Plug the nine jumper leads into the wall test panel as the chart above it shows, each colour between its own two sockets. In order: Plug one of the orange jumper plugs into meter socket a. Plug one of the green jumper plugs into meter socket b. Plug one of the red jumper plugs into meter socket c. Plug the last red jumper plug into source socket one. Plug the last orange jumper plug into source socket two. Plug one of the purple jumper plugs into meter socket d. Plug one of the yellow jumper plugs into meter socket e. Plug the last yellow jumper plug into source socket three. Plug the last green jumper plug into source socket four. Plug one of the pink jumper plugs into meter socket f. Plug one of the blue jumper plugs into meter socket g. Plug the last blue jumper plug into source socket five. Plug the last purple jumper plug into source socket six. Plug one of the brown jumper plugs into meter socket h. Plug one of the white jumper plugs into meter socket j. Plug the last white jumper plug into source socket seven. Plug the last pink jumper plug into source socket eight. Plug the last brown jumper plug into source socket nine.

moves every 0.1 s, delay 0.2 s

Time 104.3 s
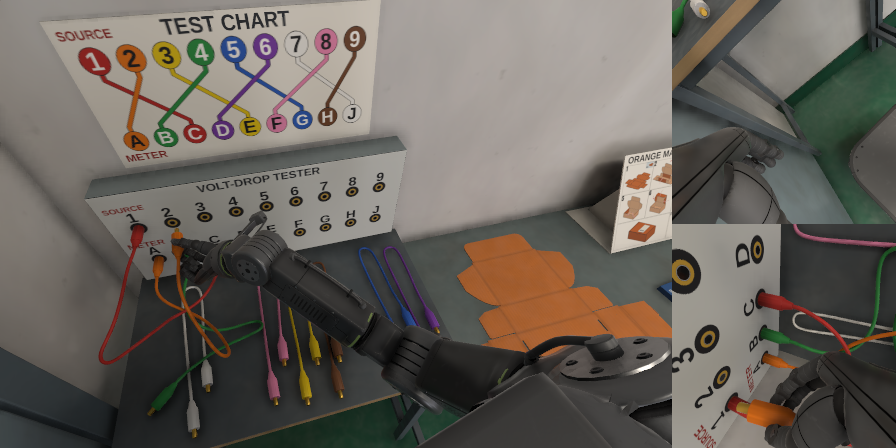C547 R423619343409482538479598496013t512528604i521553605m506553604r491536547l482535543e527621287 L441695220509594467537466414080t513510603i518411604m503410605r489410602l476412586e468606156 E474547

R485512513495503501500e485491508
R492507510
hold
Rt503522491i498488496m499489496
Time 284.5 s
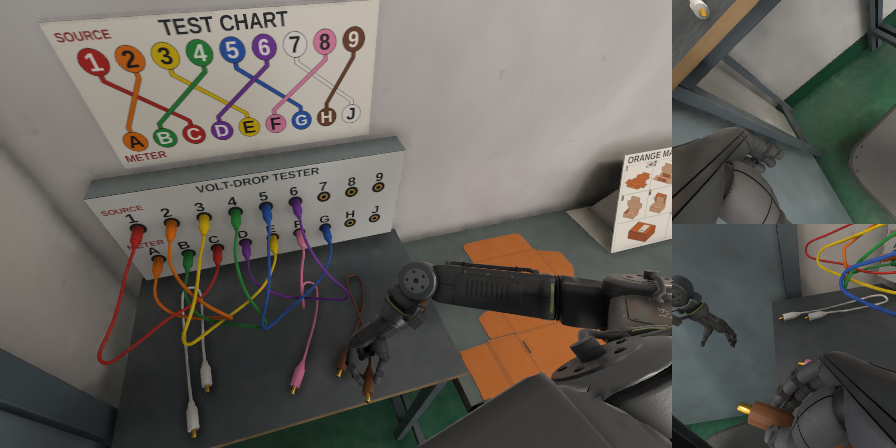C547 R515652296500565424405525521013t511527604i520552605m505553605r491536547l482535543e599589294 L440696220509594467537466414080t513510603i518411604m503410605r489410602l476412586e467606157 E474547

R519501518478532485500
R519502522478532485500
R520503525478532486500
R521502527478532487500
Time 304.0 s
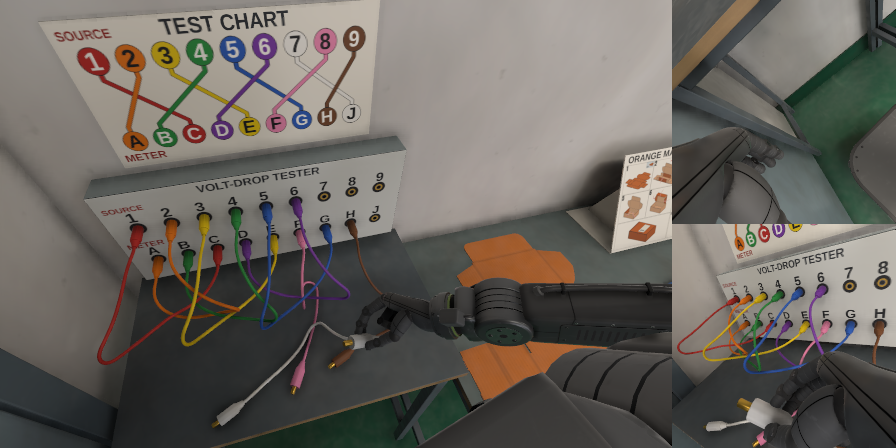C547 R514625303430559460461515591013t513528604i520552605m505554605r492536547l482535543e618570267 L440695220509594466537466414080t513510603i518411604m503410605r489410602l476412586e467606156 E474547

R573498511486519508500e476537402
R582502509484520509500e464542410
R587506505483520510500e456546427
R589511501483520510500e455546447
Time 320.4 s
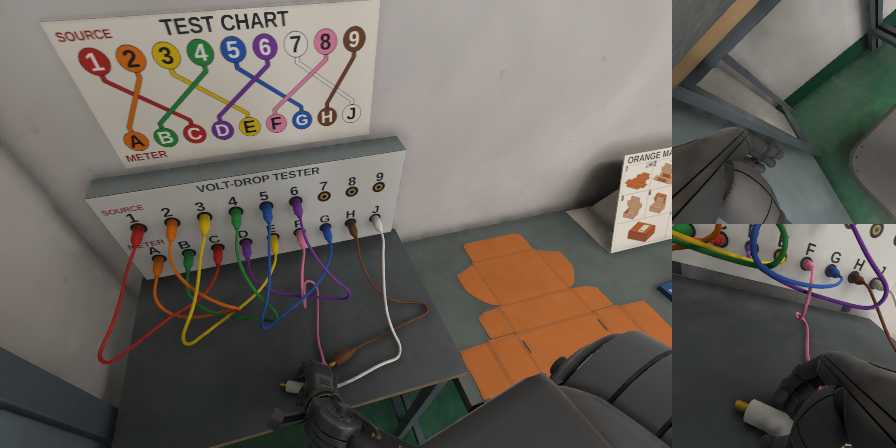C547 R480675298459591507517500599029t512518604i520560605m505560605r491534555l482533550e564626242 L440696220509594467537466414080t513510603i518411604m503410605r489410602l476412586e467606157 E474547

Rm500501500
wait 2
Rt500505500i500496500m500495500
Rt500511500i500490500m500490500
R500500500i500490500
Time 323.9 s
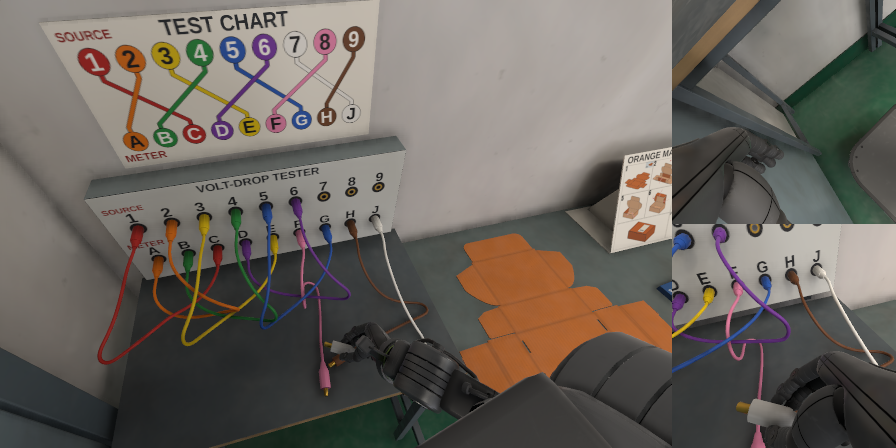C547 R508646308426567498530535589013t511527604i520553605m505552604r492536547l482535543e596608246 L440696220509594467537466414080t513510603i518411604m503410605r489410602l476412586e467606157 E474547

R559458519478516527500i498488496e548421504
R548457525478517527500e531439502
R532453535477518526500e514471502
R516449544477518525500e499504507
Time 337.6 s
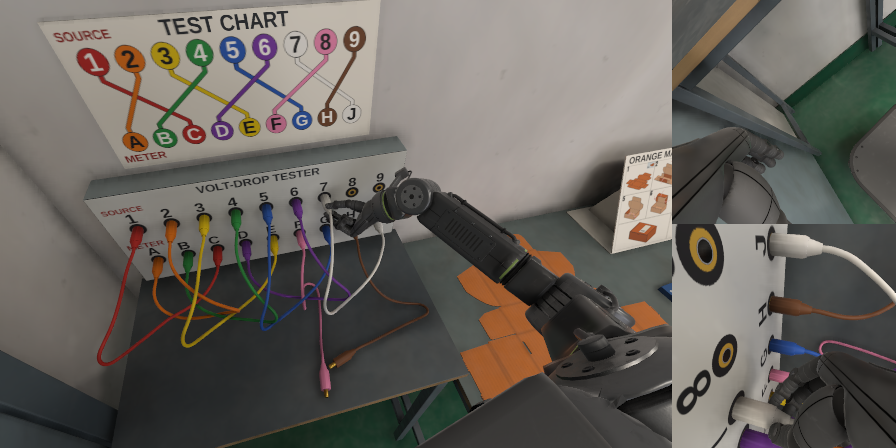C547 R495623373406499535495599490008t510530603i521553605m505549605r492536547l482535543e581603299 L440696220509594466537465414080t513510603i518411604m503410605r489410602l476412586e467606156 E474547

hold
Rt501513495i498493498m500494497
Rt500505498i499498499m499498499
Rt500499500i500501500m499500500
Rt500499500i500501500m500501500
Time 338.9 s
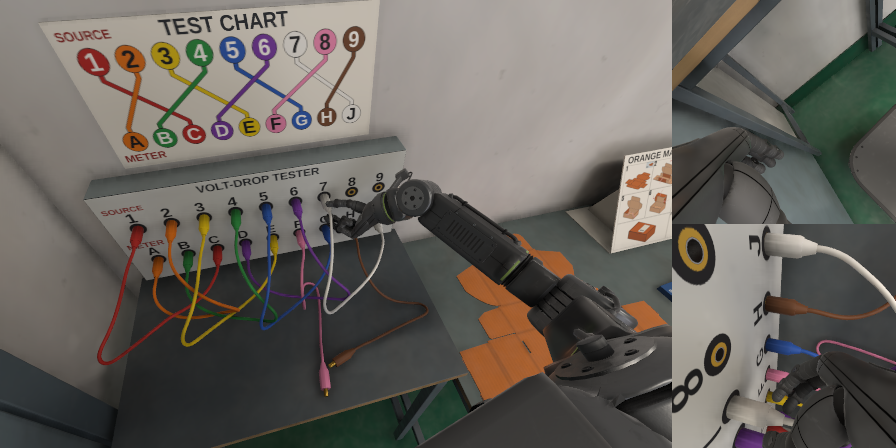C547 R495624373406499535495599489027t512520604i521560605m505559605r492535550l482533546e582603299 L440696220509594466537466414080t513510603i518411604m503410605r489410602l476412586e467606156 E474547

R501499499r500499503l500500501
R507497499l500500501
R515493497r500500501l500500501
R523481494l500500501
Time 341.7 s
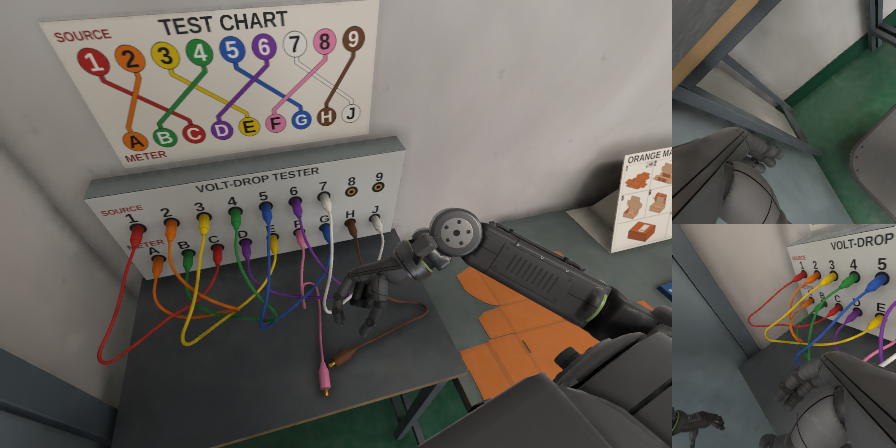C547 R503618300472558424415522548029t512519605i520560605m505560605r492534555l482533550e598598285 L440695220509594467537466414080t513510603i518411604m503410605r489410602l476412586e467606157 E474547

R480554496527462506500e469513526
R481554505526462507500e466510530
R481554514524463507500e464508531
R482554524518472506500e464506530
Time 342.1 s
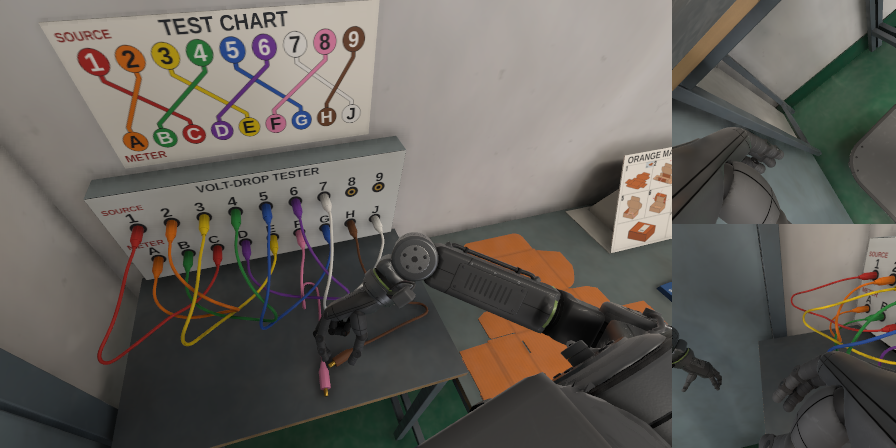C547 R498635297495577437401506516029t512519605i520560605m505560605r492534555l482533550e589603292 L440696220509594467537466414080t513510603i518411604m503410605r489410602l476412586e467606157 E474547

R483553532511482503500e464507524
R486546534
R489537531503497501500
R493523522
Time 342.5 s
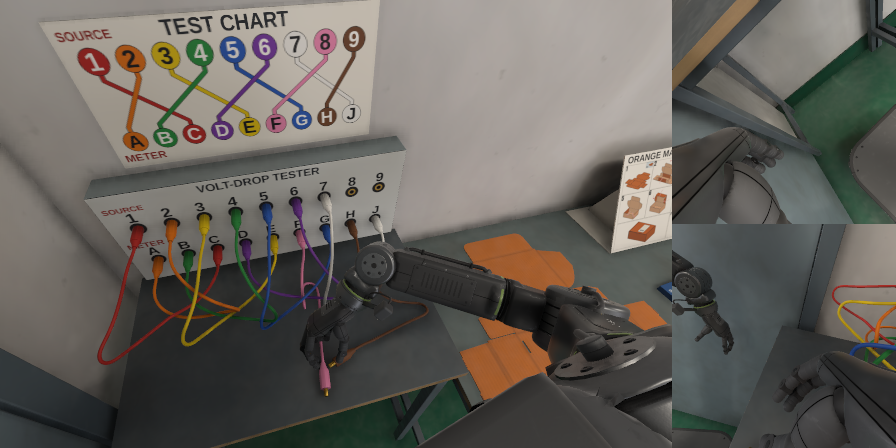C547 R493652305507587452401500487029t512519605i520560605m505560605r492534555l482533550e577606300 L440695220509594467537466414080t513510603i518411604m503410605r489410602l476412586e467606156 E474547

hold
hold
R500501501
hold
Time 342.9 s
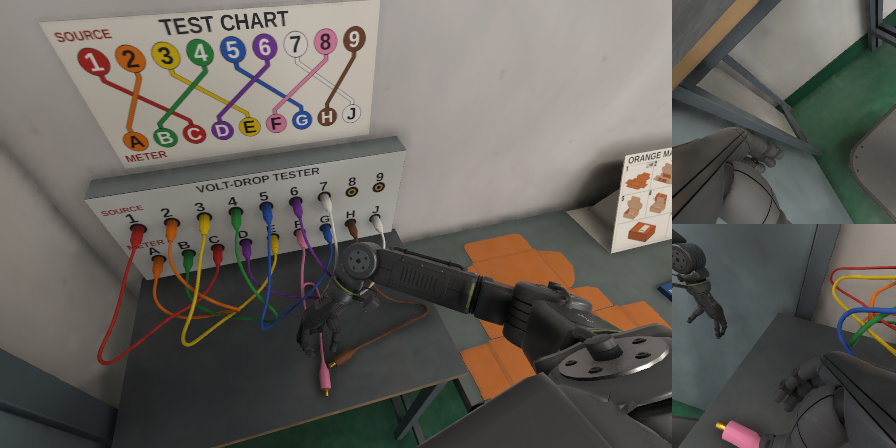C547 R491660312507588453401500485029t512519605i520560605m505560605r492534555l482533550e573607301 L440696220509594467537466414080t513510603i518411604m503410605r489410602l476412586e467606156 E474547

hold
R501508495
R501517491500501499500
R502526486
R502530484
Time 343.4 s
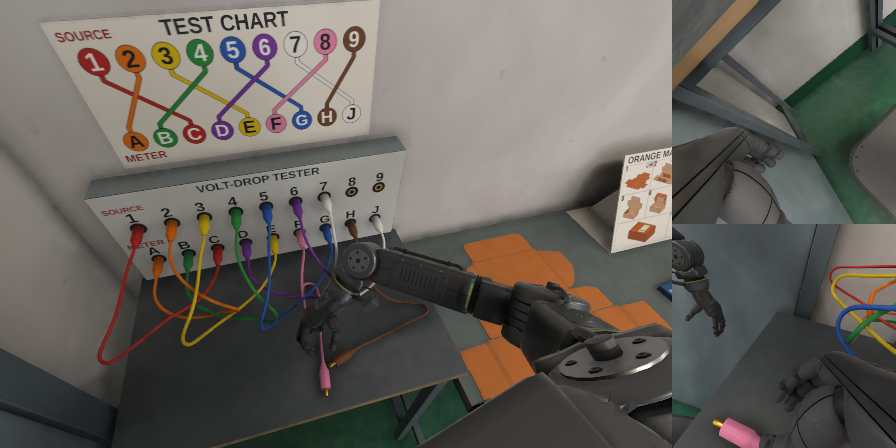C547 R491661312507588453401500486029t512519605i520560605m505560605r492534555l482533550e573608300 L440696220509594467537466414080t513510603i518411604m503410605r489410602l476412586e467606156 E474547

R503530483
R502527485
R502522487
R501516491
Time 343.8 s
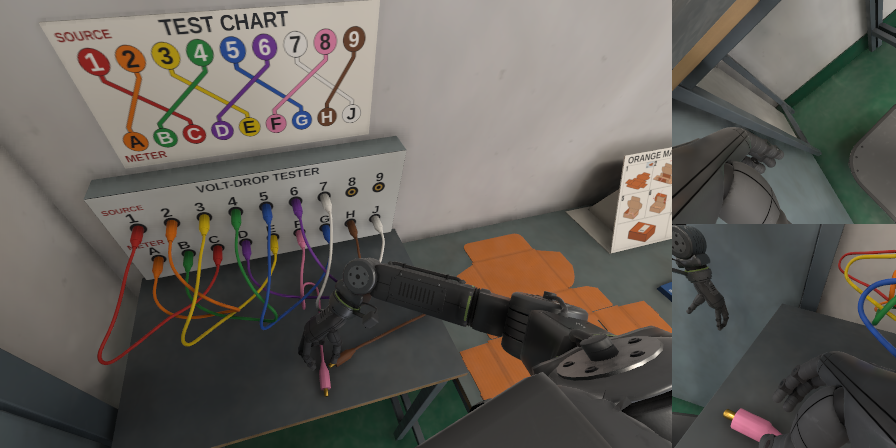C547 R492670307507588453401501486029t512519605i520560605m505560605r492534555l482533550e572611297 L440696220509594467537466414080t513510603i518411604m503410605r489410602l476412586e467606156 E474547

R501510494
hold
hold
hold
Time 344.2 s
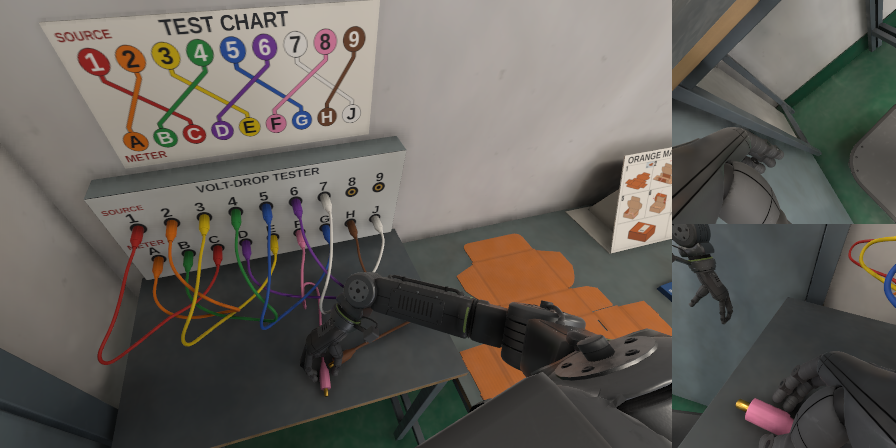C547 R492675305507588453401501486029t512519605i520560605m505560605r492534555l482533550e572612295 L440696220509594467537466414080t513510603i518411604m503410605r489410602l476412586e467606156 E474547

Rt500504500i500497500m500498501
R500500499t500506500i500491500m500493501
Ri500490500m500489501
R501500499t500505500i500494500m500495500
Rt500501500i500499500m500494500
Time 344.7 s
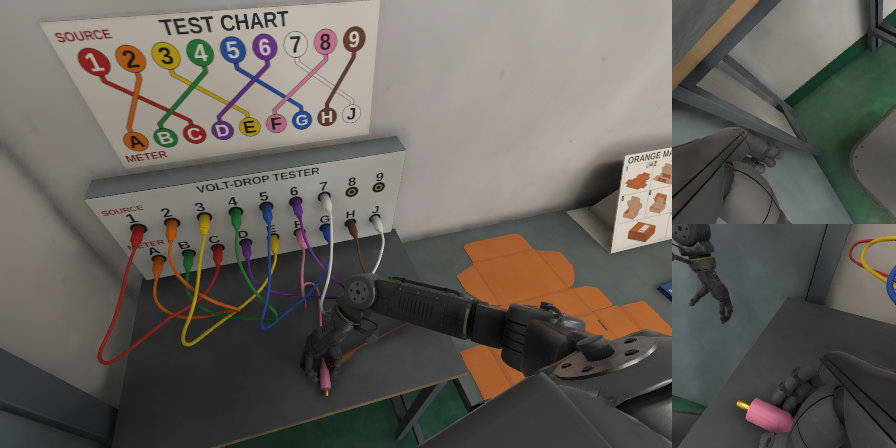C547 R492675304507588453401500486021t512523605i520555606m505557606r492534555l482533550e572612295 L440696220509594467537466414080t513510603i518411604m503410605r489410602l476412586e467606157 E474547

Rt501507498i499497499m500499499
R501499499t501512496i499494498m500496498r500500498l500500498
R501497499t502516495i498491497m499494497
R500492499t501512496i499492497m499494497r500500497
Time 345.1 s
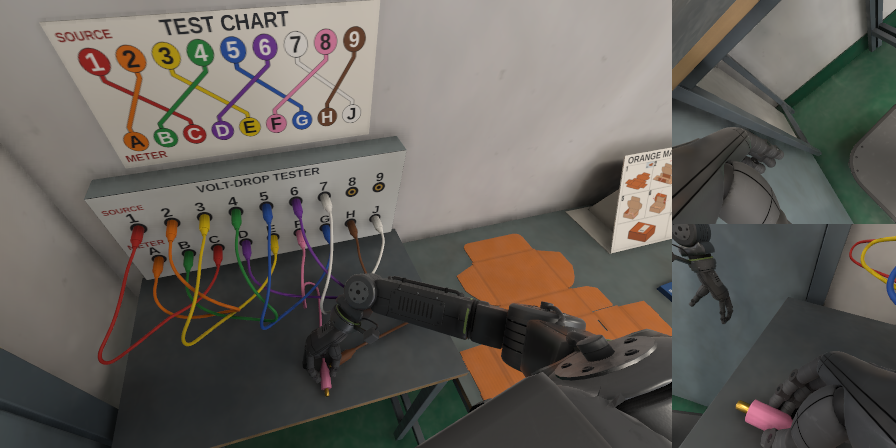C547 R492675304507588453401500486016t512524605i520553606m506553606r492534555l482533550e572612295 L440696220509594467537466414080t513510603i518411604m503410605r489410602l476412586e467606157 E474547

R500486499t501509498i499494498m500495498l501500498
R499479500m500496498r500500498
R500475500t502510497r500500498l500500498
R500480500r500500498l500500498
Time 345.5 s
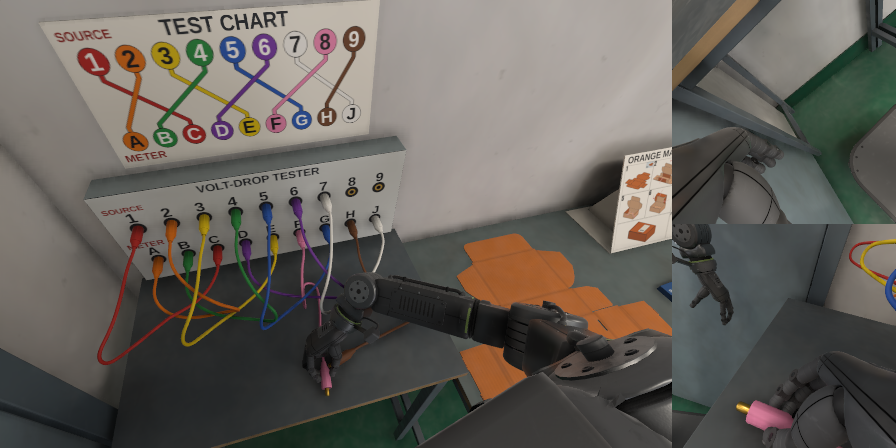C547 R492672304507588453401501486015t512524604i520552605m505553605r492534552l483533547e573611296 L440696220509594467537466414080t513510603i518411604m503410605r489410602l476412586e467606156 E474547

R500487499
Rr500500498l500500498
hold
hold
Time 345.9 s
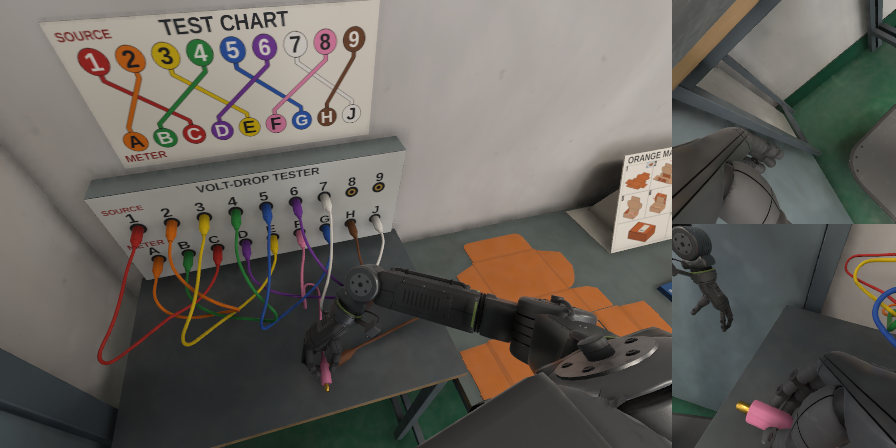C547 R492667304507588454401501486015t512525604i520552605m505553605r492534550l482533545e575610297 L440696220509594467537466414080t513510603i518411604m503410605r489410602l476412586e467606156 E474547

Rr500501499l500501499
R500500498500501500500t501512497i499493498
R501498494502506501500t502518494i498491497m500493497
R503494489504512502500i498490497r499501499l500501499
R505489483506521503500t502518494m499492497
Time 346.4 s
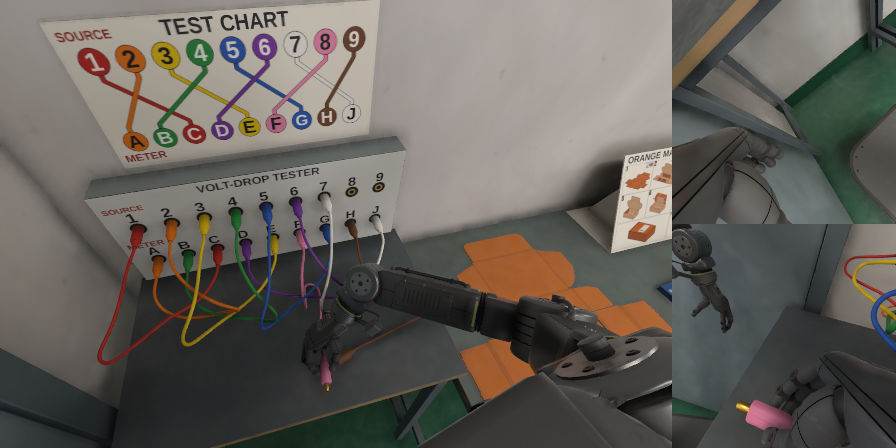C547 R492666304507588453401501487015t512525604i520552605m505553605r492535548l482534543e575610296 L440696220509594467537466414080t513510603i518411604m503410605r489410602l476412586e467606156 E474547

R507483480507528505500m499492497
R506476479506533508500
R505468481505535511500t503521493i498488496m500491496r500501499
R503461486503536514500t504523491i498487495m500489495
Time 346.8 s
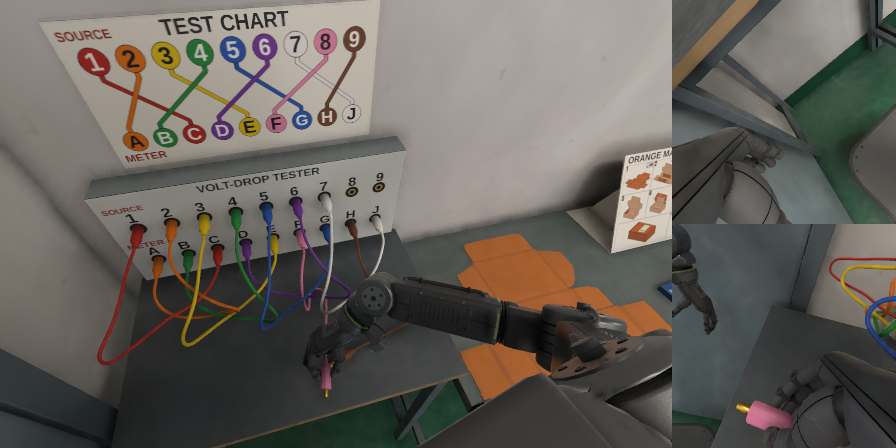C547 R493663300495591459400498509014t512525604i520552606m505553605r491535547l482535543e587606289 L440696220509594466537466414080t513510603i518411604m503410605r489410602l476412586e467606156 E474547

R501454491502536517500t504525490i498486495m500488495
R498448499500535519500m499488495
R497442506498534521500
R495435515496533523500
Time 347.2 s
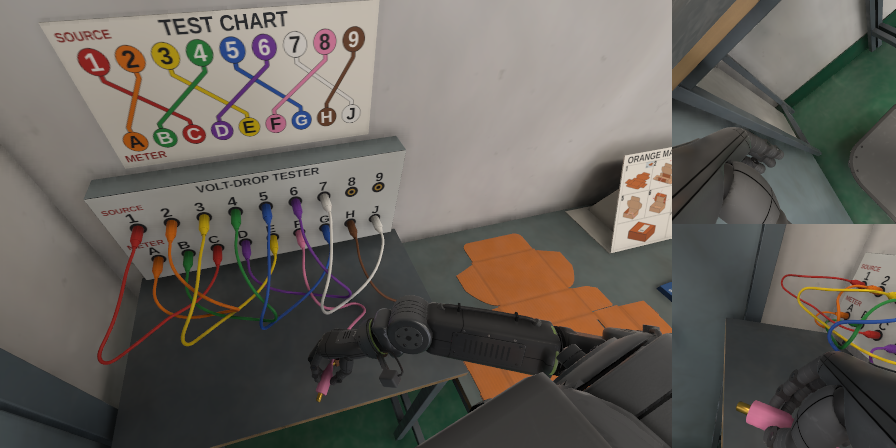C547 R493652296468590470412484545014t512526604i520552606m506552605r491536547l482535542e598603276 L440696220509594467537466414080t513510603i518411604m503410605r489410602l476412586e467606157 E474547

R495431523494531525500
R497431534491529526500
R501435543488527528500
R507442554485524529500e483517485
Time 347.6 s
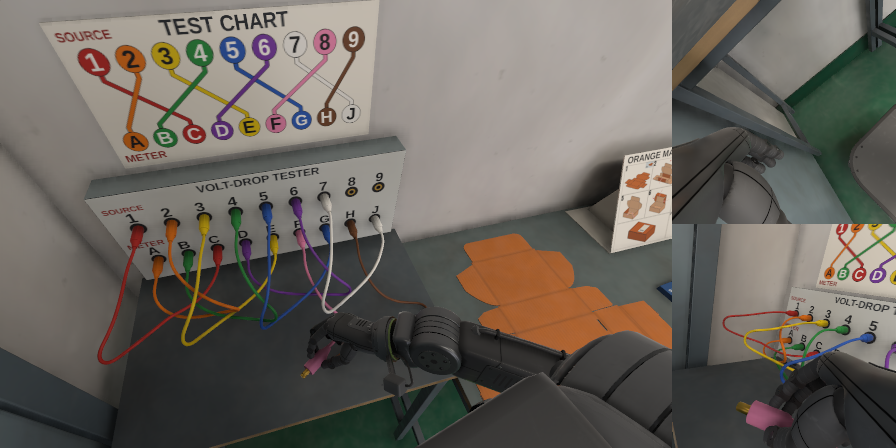C547 R491631301439577482438468572014t512526604i520551606m505552605r491536547l482535542e599606260 L440696220509594467537466414080t513510603i518411604m503410605r489410602l476412586e467606157 E474547

R512450563482522529500e485514500
R518460571479518528500e492507518
R523469577478515527500e499497532
R527479581476512525500e508485545
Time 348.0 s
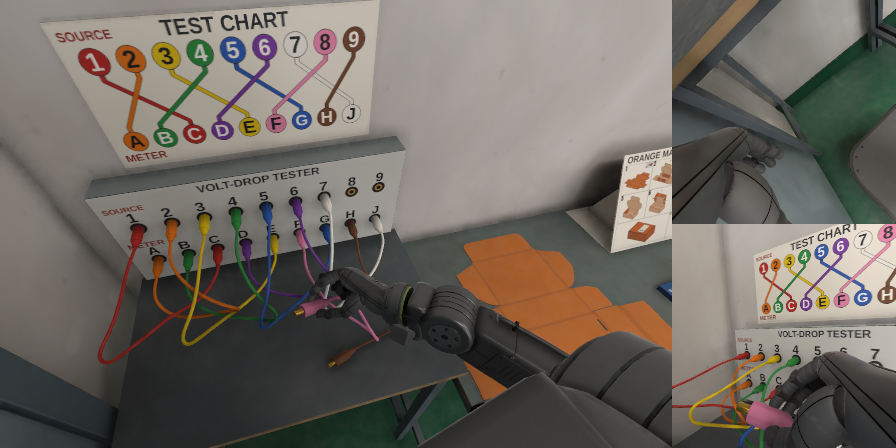C547 R492613317416553489468468589014t512526604i520551606m505552605r491536547l482535542e596609259 L440696220509594467537466414080t513510603i518411604m503410605r489410602l476412586e467606157 E474547

R531486584475511523500e511477550
R534493585473510521500e503484546
R535497584471509520500e490497537
R534501577469507519500e483504531
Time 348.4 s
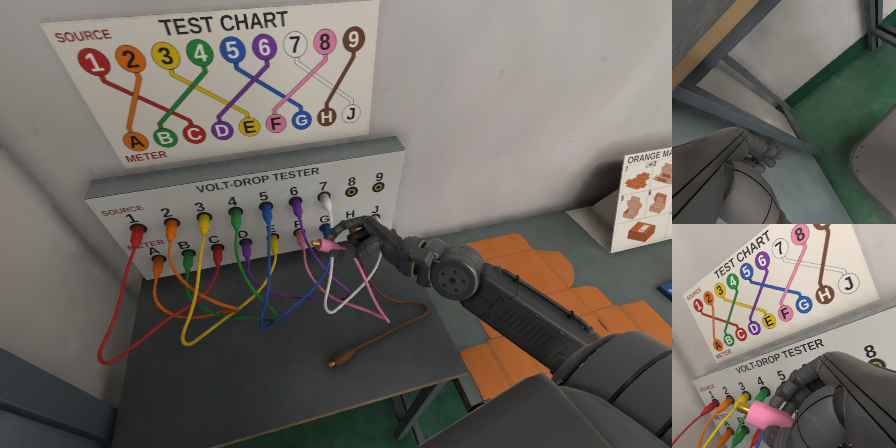C547 R499605341404527490485486598014t512526604i520551606m505552605r491536547l482535542e598604273 L440695220509594467537466414080t513510603i518411604m503410605r489410602l476412586e467606157 E474547

R531504566466506519500
R527506552464505517500
R522509540463505515500
R518511527462504513500
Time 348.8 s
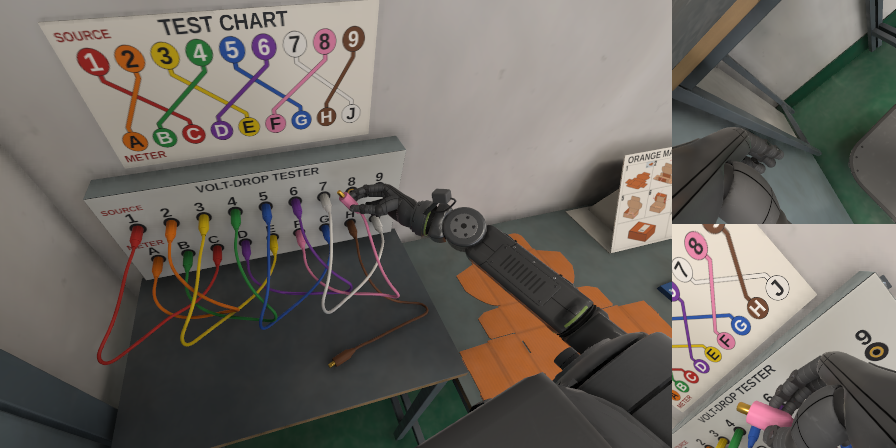C547 R509605364400504491492517598013t512526604i520551606m505552605r491536547l482535542e593605282 L440695220509594467537466414080t513510603i518411604m503410605r489410602l476412586e467606156 E474547

R514513515462504511500
R510514503461504509500
R507516493461505507500
R505517487460505506500
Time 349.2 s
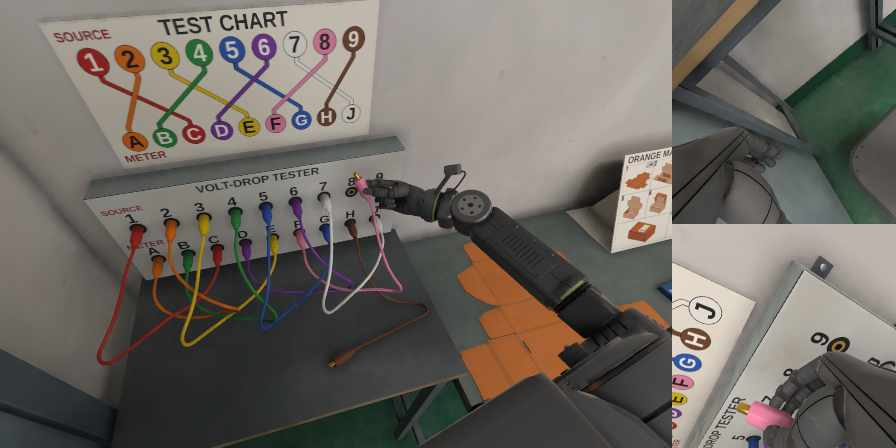C547 R515608372401487497491553584013t512526604i520551606m505552605r491536547l482535542e595600287 L440696220509594466537466414080t513510603i518411604m503410605r489410602l476412586e467606156 E474547

R503517484460506505500
R501516484460506503500
R499515486460506502500
R498514490460507501500
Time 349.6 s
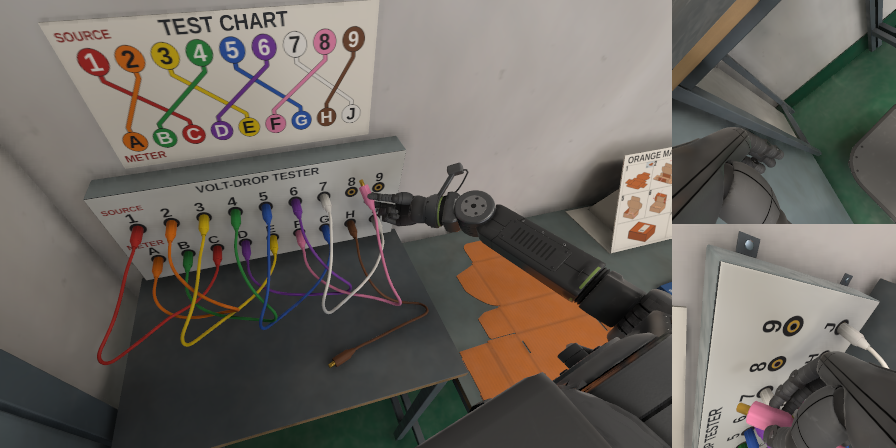C547 R517613370402481510490583555013t512526604i520551606m505552605r491536547l482535542e601591289 L440696220509594467537466414080t513510603i518411604m503410605r489410602l476412586e467606156 E474547

R498513493461508500500
R497512497463508498500
R496511501467507498500
R493513510477505498500
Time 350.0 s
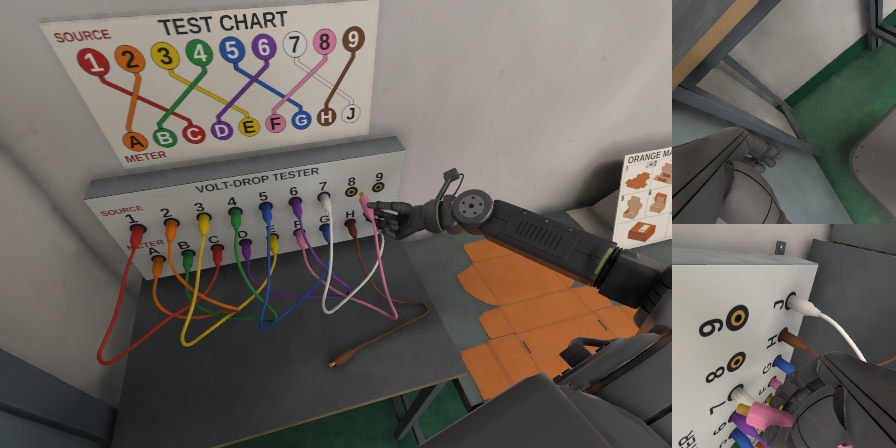C547 R516618367404487524491598517013t512526604i520551606m505552606r491536547l482535542e603582293 L440696220509594467537466414080t513510603i518411604m503410605r489410602l476412586e467606156 E474547

R491515517
R491512516t502521492i498488495m500489495
Rt501518494i498489496m500491496
Rt502520493m500490495
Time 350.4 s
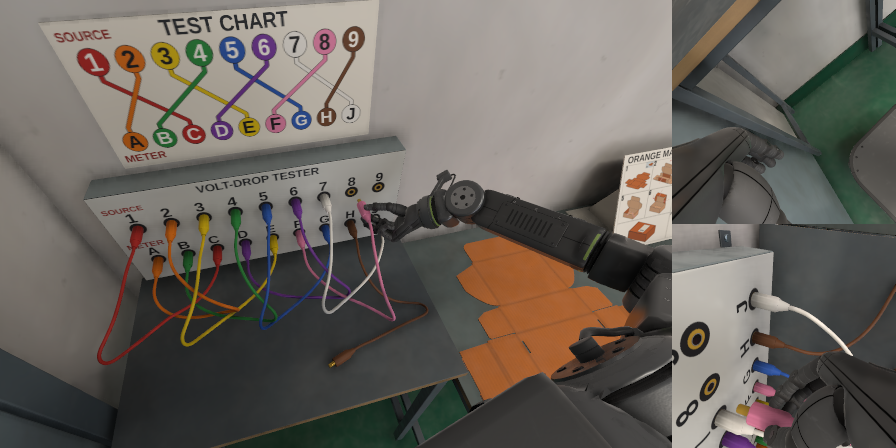C547 R515622370405495531492600494013t512526604i520551606m505552606r491536547l482535542e599585298 L440696220509594467537466414080t513510603i518411604m503410605r489410602l476412586e467606156 E474547

R498500500t503518494i498490496
Rt503517495i498491497m499491496
hold
hold
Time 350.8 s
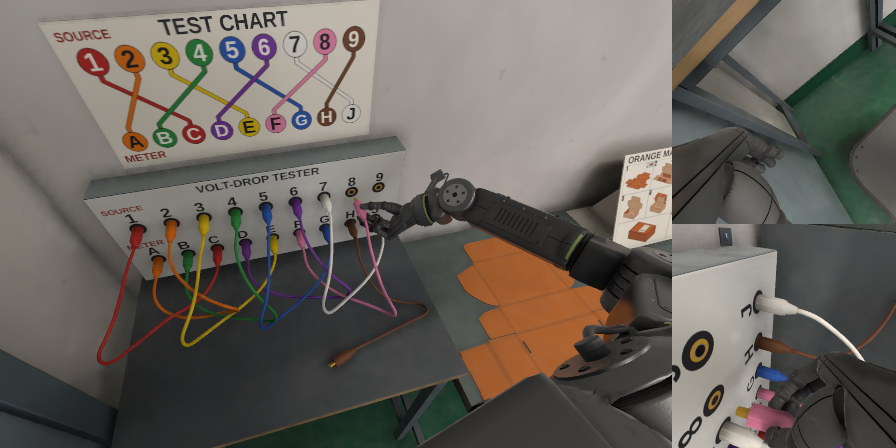C547 R514624372405495531493599493013t511526604i520551605m506553606r491536547l482535542e597586299 L440696220509594466537466414080t513510603i518411604m503410605r489410602l476412586e467606156 E474547

hold
R498499504498500499500
R497499508497500499500
R496499511496500499500
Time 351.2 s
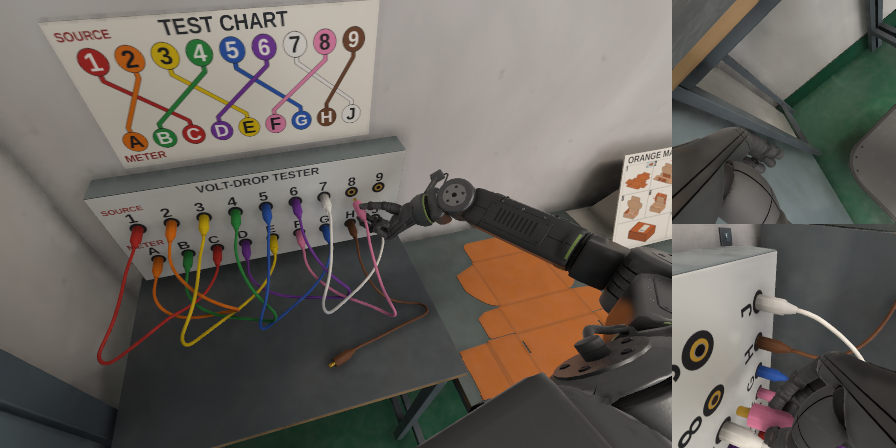C547 R513624372405495531493600493014t511526604i520551605m505553606r491536547l482535542e597586299 L440696220509594466537466414080t513510603i518411604m503410605r489410602l476412586e467606156 E474547

R496499512496500499500
R496499511
R496499510
R497499508
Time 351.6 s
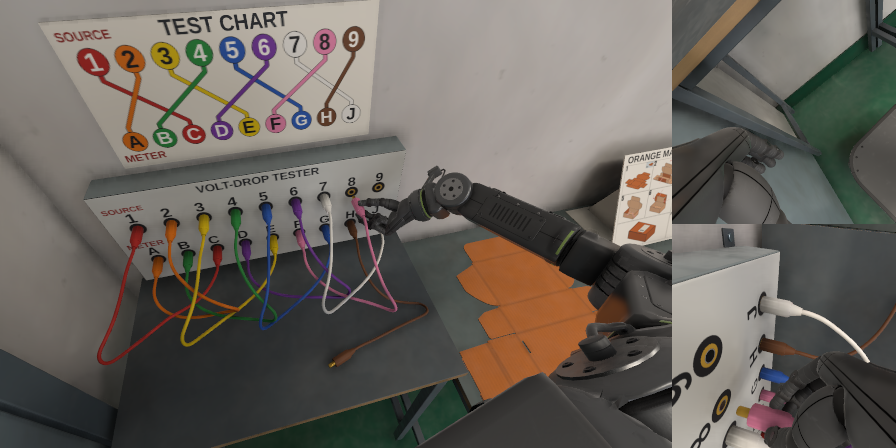C547 R513624376405497531494599489014t511526604i520551605m505553606r491536547l482535542e594588302 L440696220509594467537466414080t513510603i518411604m503410605r489410602l476412586e467606156 E474547

R497500507
R498499507
R498499507
Rt504517494
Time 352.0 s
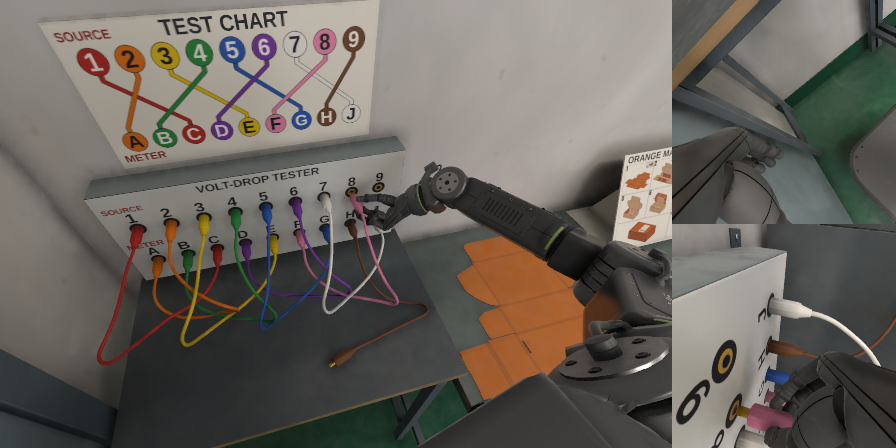C547 R512624379405498531494599488014t511526604i520551605m505553606r491536547l482535542e591589303 L440696220509594466537466414080t513510603i518411604m503410605r489410602l476412586e467606156 E474547

hold
Rt506519493i499489496m500489495
Rt506522492i498488495m500487494
Rt506524490i498487494m500486493
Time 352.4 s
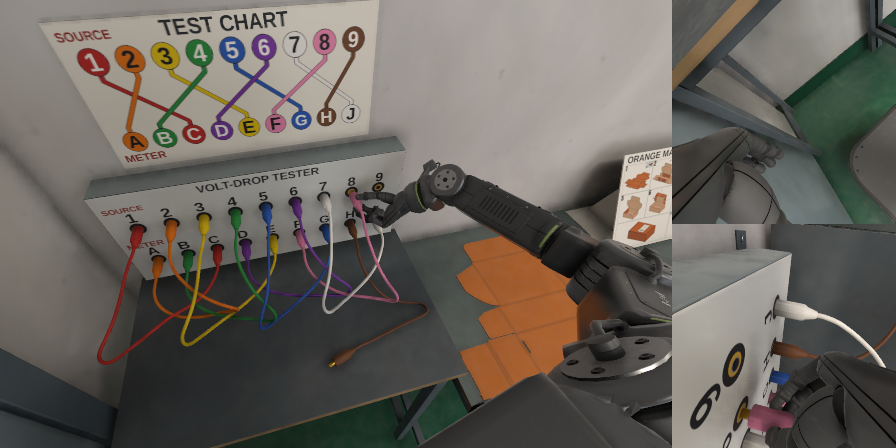C547 R512624380405498531494599488013t510526604i519551605m504553606r491536547l482535542e590589304 L440696220509594467537466414080t513510603i518411604m503410605r489410602l476412586e467606157 E474547

R498499501
R498499502t507528487i498486494m500484492
R497499505t508534482i497482492m499481490
R496498508t508535481m498480489
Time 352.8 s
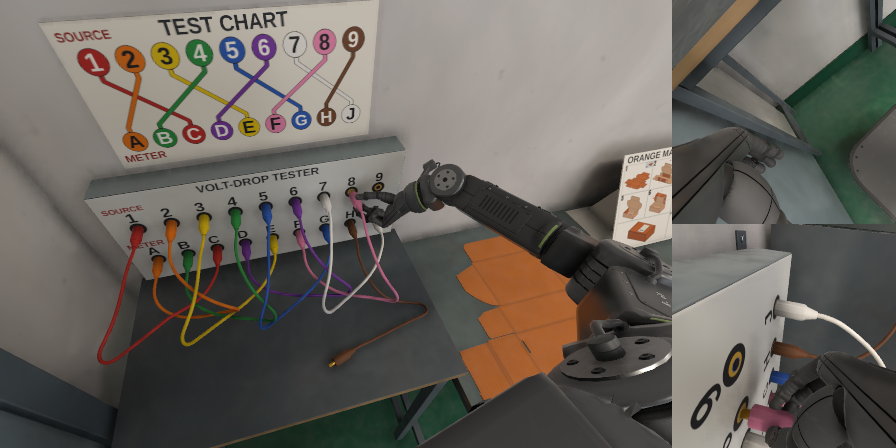C547 R512624380405498531494599488012t510526604i520550605m505553605r491536547l482535542e590589304 L440696220509594467537466414080t513510603i518411604m503410605r489410602l476412586e467606157 E474547

R495498512
R494497514t508532483i492487494m495481489
R494497516t509528486i492490495m495484491
R493497517t507525489i494491497m496486494
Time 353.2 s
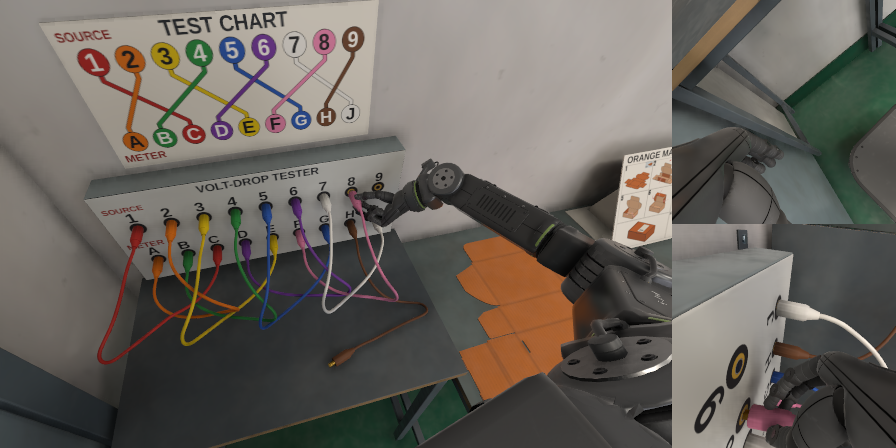C547 R511624382405499531495599487010t509527604i525546604m509553605r491536547l482535542e588590306 L440695220509594467537466414080t513510603i518411604m503410605r489410602l476412586e467606157 E474547

R492498517t507524490i497489496m498486494
R492499516t509529486i498486494m500483492
Ri498485493m500482491
R494499510
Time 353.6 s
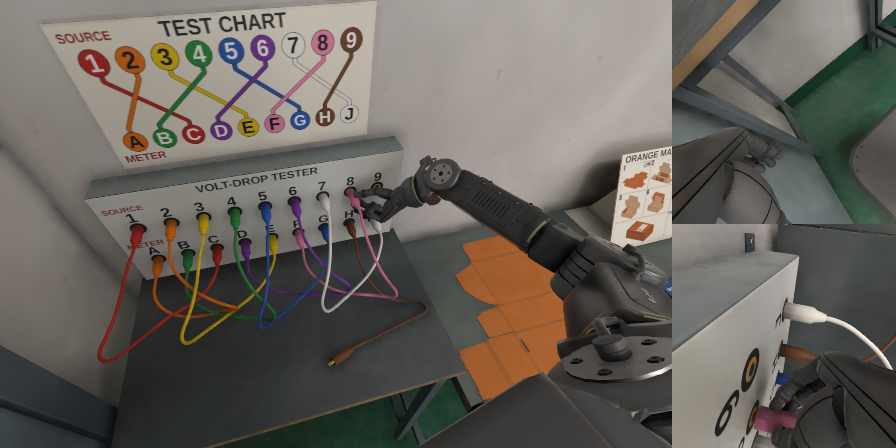C547 R510624385405499531495599488011t504529602i520549605m505555606r491536547l482535542e585591309 L440696221509594467537466414080t513510603i518411604m503410605r489410602l476412586e466606158 E474547

R496498503t513529486
R498499499
R499499495t513528487i495487495m498482492
R499499492
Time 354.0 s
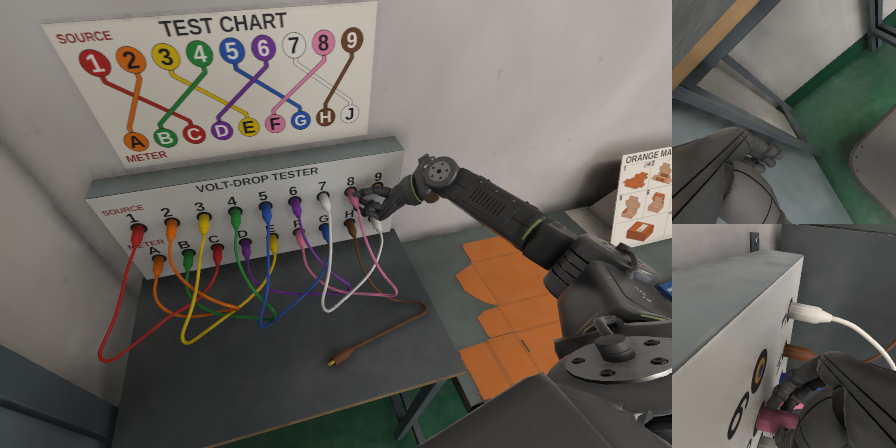C547 R510624386405499531494599487009t503529602i523548604m507555605r491536547l482535542e585591308 L440696221509594467537466414080t513510603i518411604m503410605r489410602l476412586e466606158 E474547

R499499492t511527488i495488495m498483492
Rt510526488
Rt509524490i495489495m497484493
R499499494t508523490m497485493
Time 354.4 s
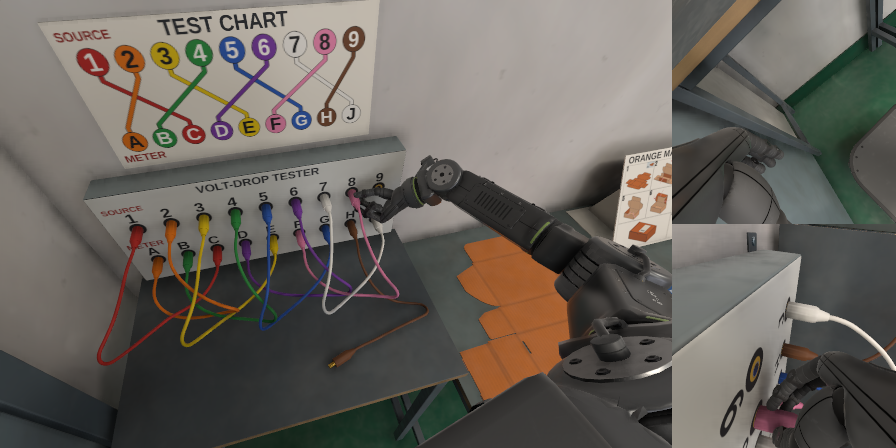C547 R511624383405498532494599488010t506529603i522548605m508555606r491536547l482535542e588590305 L440695220509594466537466414080t513510603i518411604m503410605r489410602l476412586e467606156 E474547

Rt507522491i496490496
Rt507523490i498489495m499486493
Rt505519493i499491496m499489495
Rt502507498i499497499m499496499
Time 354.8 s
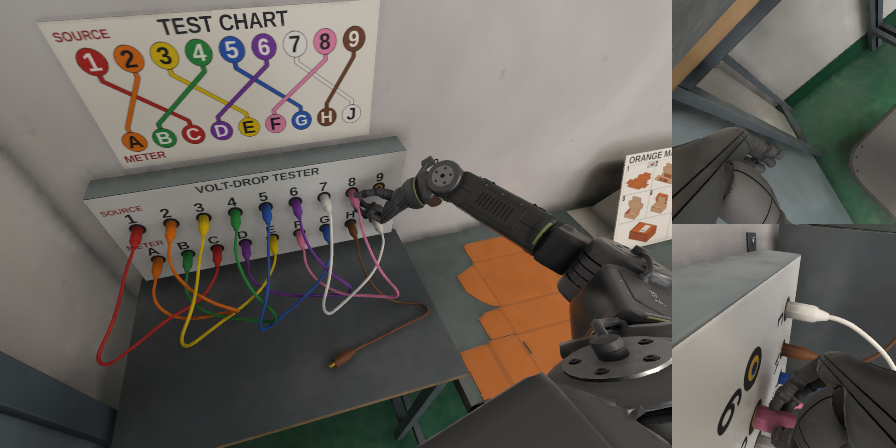C547 R511624382405498532494599488011t506528603i520549605m506555606r491536547l482535542e589590304 L440695219509594466537466414080t513510603i518411604m503410605r489410602l476412586e467606155 E474547

Rt500499500i499501500m499500500
Ri499502500m500501500
R499499496t499499499i499502500m500502499
Rt499498499i500502500m500502499
Rt500495500i500506500m500505499r500499501l500500501
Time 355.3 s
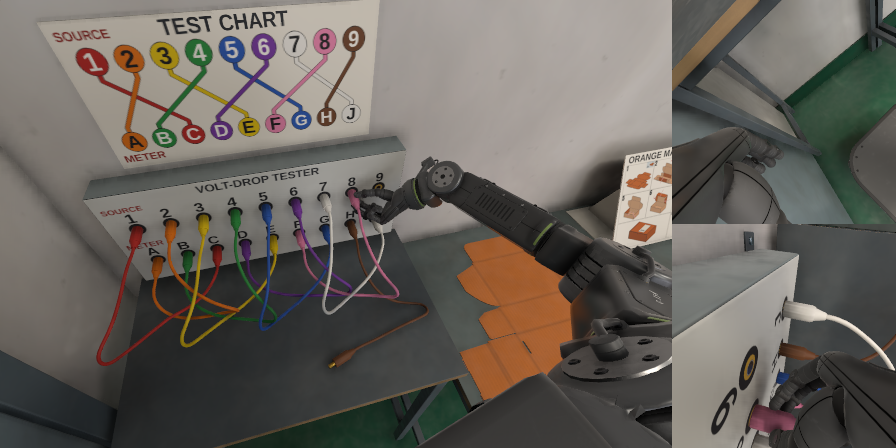C547 R511624382405498532494599488015t507526603i520551605m506556607r491536547l482535542e589590305 L440695220509594466537466414080t513510603i518411604m503410605r489410602l476412586e467606156 E474547

Rt503495501i500507500m500503500l501498502
Rt505496502m499500500r500498505l500499503
R499499495t505498501i500502500r500499504l500499505
R500499490l500499505
